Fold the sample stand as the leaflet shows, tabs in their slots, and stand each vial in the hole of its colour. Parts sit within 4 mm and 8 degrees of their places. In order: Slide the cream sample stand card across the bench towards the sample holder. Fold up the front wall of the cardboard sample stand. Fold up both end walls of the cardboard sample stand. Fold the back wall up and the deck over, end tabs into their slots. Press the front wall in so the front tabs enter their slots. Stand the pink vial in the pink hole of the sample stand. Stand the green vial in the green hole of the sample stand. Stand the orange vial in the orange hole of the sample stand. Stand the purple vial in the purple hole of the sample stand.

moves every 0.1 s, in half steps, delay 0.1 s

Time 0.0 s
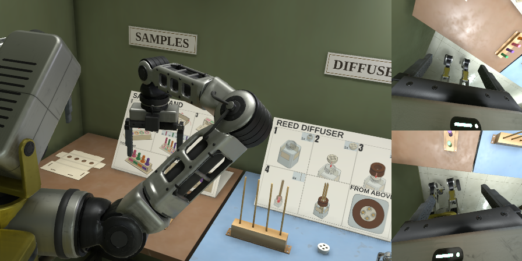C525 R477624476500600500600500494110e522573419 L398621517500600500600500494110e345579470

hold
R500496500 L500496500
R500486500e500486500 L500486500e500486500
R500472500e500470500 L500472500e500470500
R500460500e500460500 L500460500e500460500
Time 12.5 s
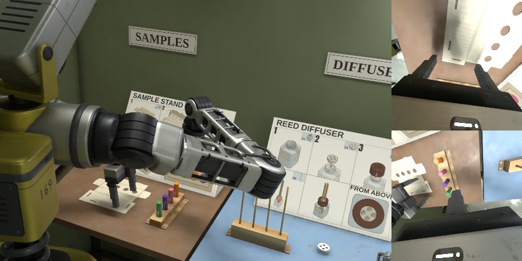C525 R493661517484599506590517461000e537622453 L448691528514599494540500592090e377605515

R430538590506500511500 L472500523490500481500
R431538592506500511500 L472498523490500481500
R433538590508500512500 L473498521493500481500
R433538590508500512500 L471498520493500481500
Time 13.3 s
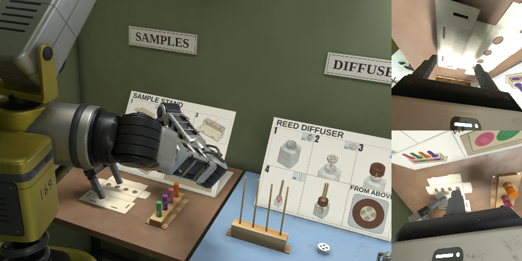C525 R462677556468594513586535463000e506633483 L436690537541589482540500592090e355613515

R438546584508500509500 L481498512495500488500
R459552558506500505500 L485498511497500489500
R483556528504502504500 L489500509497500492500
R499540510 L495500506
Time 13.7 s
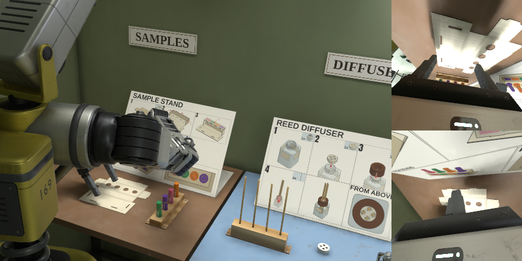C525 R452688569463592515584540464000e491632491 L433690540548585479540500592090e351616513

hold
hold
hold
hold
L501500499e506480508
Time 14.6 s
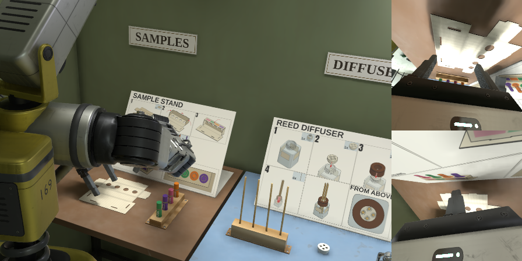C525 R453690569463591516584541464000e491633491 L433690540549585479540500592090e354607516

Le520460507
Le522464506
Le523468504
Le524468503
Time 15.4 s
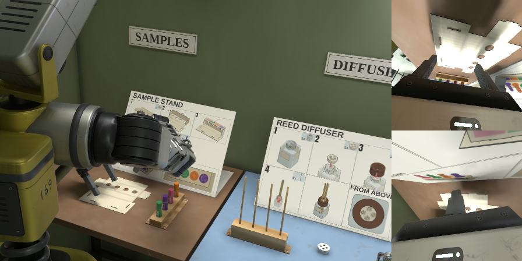C525 R453690569463591516584541464000e491632491 L432690540549585479540500592090e362596518

hold
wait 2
R499520499500498500500 L499522499
R496540496 L497544497e498544496
R494540495 L499548499e495554493
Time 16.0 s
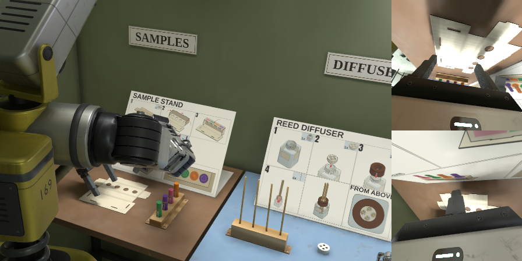C525 R452693569462591516584541464000e489633491 L432693540549585479540500592090e362601518

R497528495 L499540501500498500500e498546493
R497514489 L499526499
R495508488
R495504490
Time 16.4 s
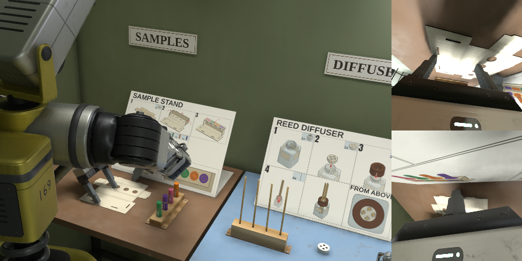C525 R451698567462591516584541465000e489635489 L433697540550584479539500592090e362605517

R497502492
R497502492
R497504492
hold
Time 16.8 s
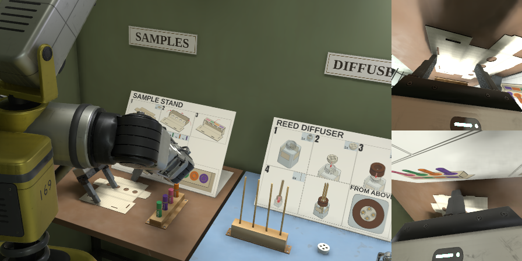C525 R451697566463591518584541465000e490636488 L433697540550584479539500592090e361605517

hold
R495502493
R495498493
R495494490
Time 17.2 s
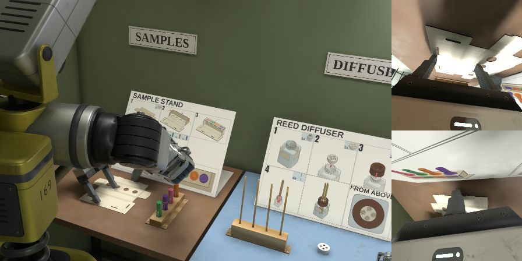C525 R451697566463591518584541465000e490636488 L433697540550584479539500592090e361605517

R494494489
R494494489
R492492488 L497526500500500503500
R491490486
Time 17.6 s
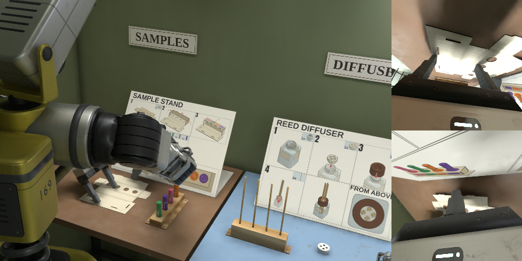C525 R450695564463591517584541465000e492637487 L433697540550584479539500592090e361605517

R498488496
hold
R501500501
hold
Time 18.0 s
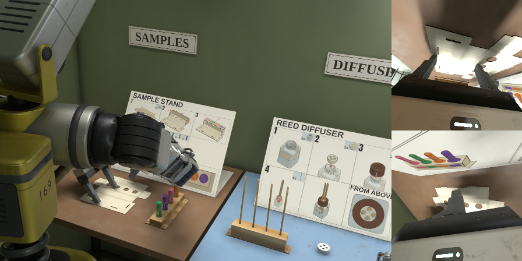C525 R450693563462591516584541464000e493637486 L433697540550584479539500592090e361605517

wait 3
R500504506
R500506506
hold
hold
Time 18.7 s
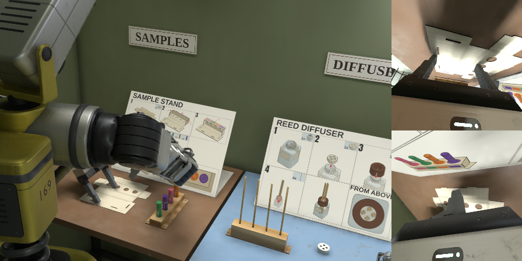C525 R450693563462591516584541464000e493637487 L433697540550584479539500592090e361605517

R508510524
R516520539
R510524528
R503526505
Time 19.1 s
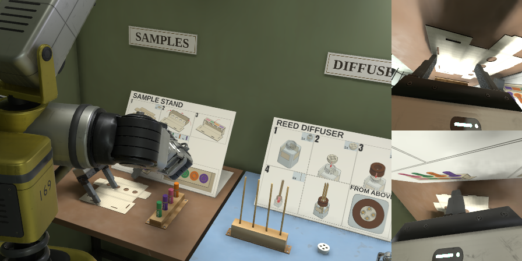C525 R452696568462591516584541464000e487633491 L433697540550584479539500592090e361605517

R498518493
R497508489
R495506488
R495506490
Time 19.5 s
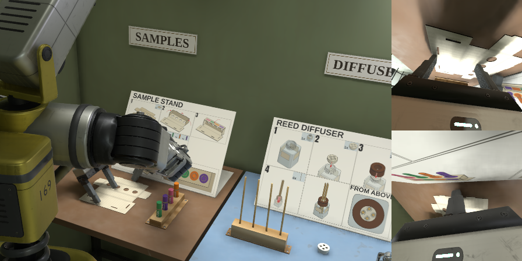C525 R451698566462591516584541464000e489636489 L433697540550584479539500592090e361605517

hold
hold
R497500495
R497496495
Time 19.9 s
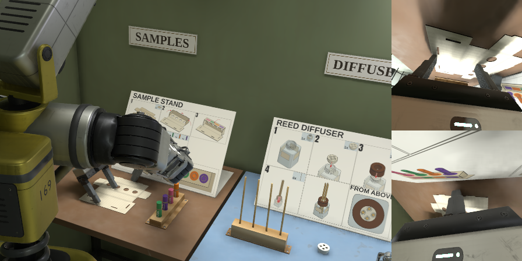C525 R451697566463591517584541465000e490636488 L433697540550584479539500592090e361605517

R497494495
R495494493
R495494490
R494492489
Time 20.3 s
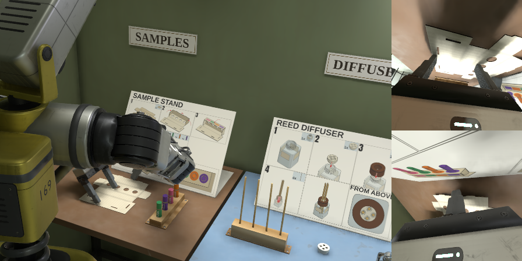C525 R451695566463591517584541465000e490636488 L433697540550584479539500592090e361605517

R494492489e514498496
R492492488
R494496489
hold
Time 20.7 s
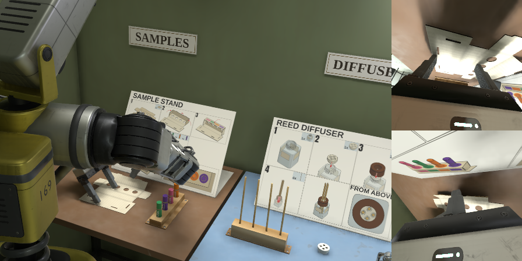C525 R450693564463591518584541465000e493636487 L433697540550584479539500592090e361605517

hold
hold
R505510512
R510516525
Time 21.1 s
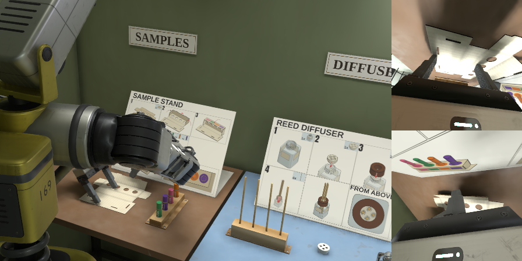C525 R451693565463591517584541465000e492635488 L433697540550584479539500592090e361605517

R508522524
R503526511
R497522495
R493508483
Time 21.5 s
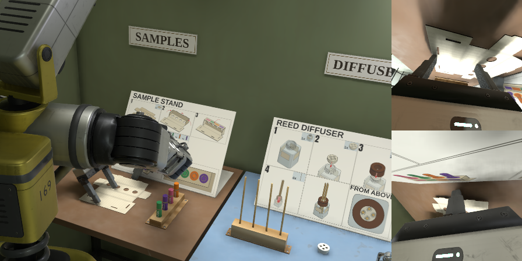C525 R451697567462591516584541464000e489635490 L433697540550584479539500592090e361605517

R495496485
R495494485
R495494485
R495494485
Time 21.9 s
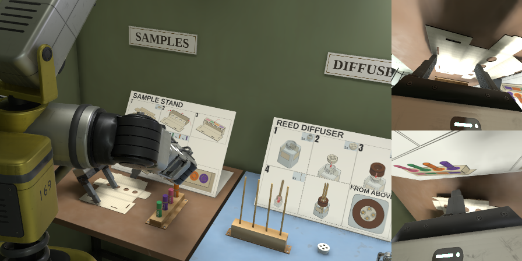C525 R450694565462591518584541464000e492636487 L433697540550584479539500592090e361605517

R495494482
R493494481
R492498476
R489502474
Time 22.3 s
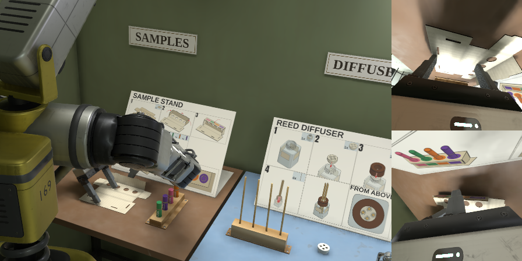C525 R449692561462591517584541464000e495638485 L433697540550584479539500592090e361605517

R487512470
R487516472
R495506490
R508492509497500497500
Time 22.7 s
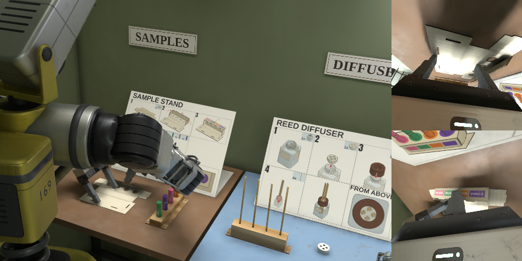C525 R447693556463591517584541464000e497640482 L433697540550584479539500592090e361605517

R526474507494500492500
R543466490491500484500
R556476467487500475500
R561492450487500472500
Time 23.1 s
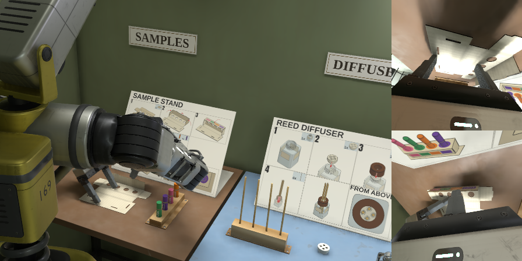C525 R455687553474596511588528462000e501637483 L433697540550584479539500592090e361605517

R565508443487500470500
R563518444486500471500e534494482
R553528462487500475500e522494490
R541532478489500479500
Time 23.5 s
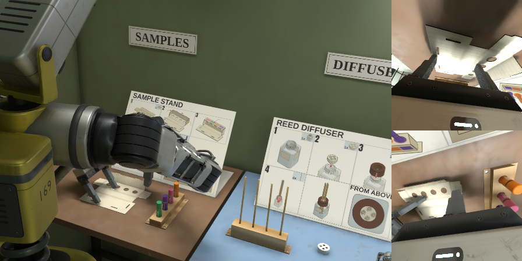C525 R468690542495600503592506461000e508636479 L433697540550584479539500592090e361605517

R525524490
hold
R501504501499500499500
hold
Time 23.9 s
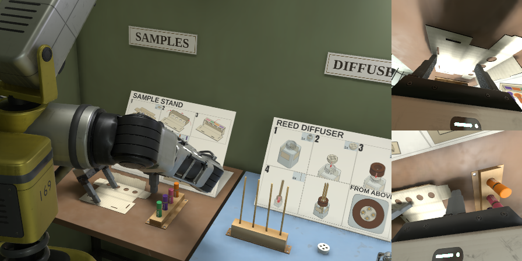C525 R471693540500600500592500461000e509636479 L433697540550584479539500592090e361605517

R499506504
R499518504
R497532503 L497526500500502503500
R497534503
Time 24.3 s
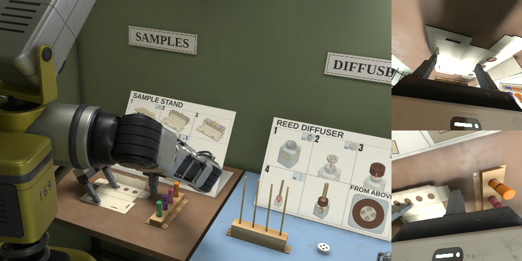C525 R471696540500600500592500461000e507637479 L433697540550584479539500592090e361606517

R496526504
R491514508
R486506509
R485502508
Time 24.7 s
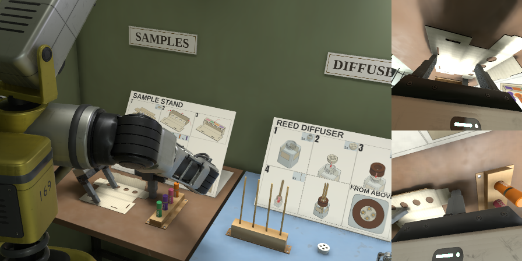C525 R470699541501600500592499460000e505638479 L433697540550584478540500592090e361606517

R489498506
R489494506
R489488506
R488486508
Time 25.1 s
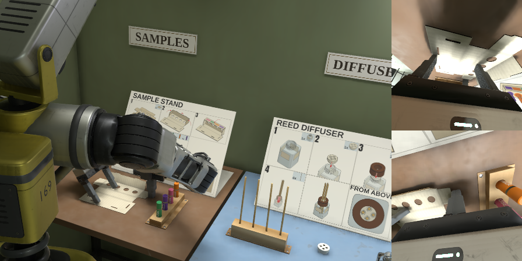C525 R469697541501600499592498460000e505638480 L433697540550584478540500592090e361606517

R484484509
R479484511
R472484513502500504500
R468490515
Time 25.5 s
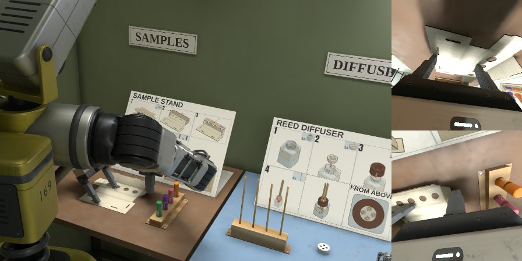C525 R467693542501600499592498460000e504636482 L432697540550584479539500592090e361606517

R464496516
R464508516
R471510517
R477514514
